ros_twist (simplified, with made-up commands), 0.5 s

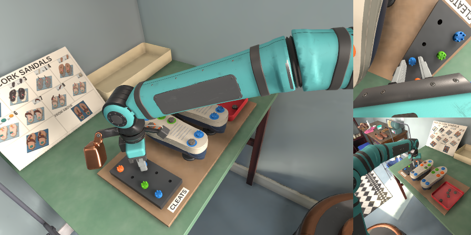R 705 437 45, 0 0 -100, -83 55 -1, 32. Camera 280 603 610, 59 -44 -67, -67 -74 -10

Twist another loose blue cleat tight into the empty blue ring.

twist: {linear: {x: -0.001, y: 0.000, z: -0.003}, angular: {x: 0.00, y: 0.00, z: 0.00}}
gripper: {position: 0.000}
